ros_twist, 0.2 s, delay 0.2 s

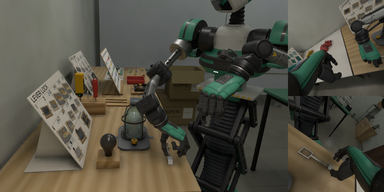R 479 -7 41, 1 0 -100, -69 72 0, 34, tips 15 23 124, 24 71 125, 6 72 125, -10 40 66, -21 39 60. L 538 140 240, 0 0 -100, -86 50 0, 15, tips 15 -26 125, 15 -68 126, 6 -43 74, -10 -40 66, -21 -39 59. Base. Camera 1107 355 488, -74 -60 -31, -64 77 4

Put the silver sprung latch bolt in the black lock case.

right_twist: {linear: {x: 0.004, y: -0.003, z: -0.030}, angular: {x: 0.00, y: 0.00, z: 0.00}}
right_gripper: {position: 0.034}
right_thumb: {thumb_x: 0.000, thumb_y: 0.000, thumb_z: 0.000}
right_index: {index_x: 0.000, index_y: 0.000, index_z: 0.000}
right_middle: {middle_x: 0.000, middle_y: 0.000, middle_z: 0.000}
right_ring: {ring_x: 0.000, ring_y: 0.000, ring_z: 0.000}
right_little: {little_x: 0.000, little_y: 0.000, little_z: 0.000}
left_twist: {linear: {x: 0.000, y: 0.000, z: 0.000}, angular: {x: 0.00, y: 0.00, z: 0.00}}
left_gripper: {position: 0.015}
left_thumb: {thumb_x: 0.000, thumb_y: 0.000, thumb_z: 0.000}
left_index: {index_x: 0.000, index_y: 0.000, index_z: 0.000}
left_middle: {middle_x: 0.000, middle_y: 0.000, middle_z: 0.000}
left_ring: {ring_x: 0.000, ring_y: 0.000, ring_z: 0.000}
left_little: {little_x: 0.000, little_y: 0.000, little_z: 0.000}
cmd_vel: {linear: {x: 0.000, y: 0.000}, angular: {z: 0.00}}
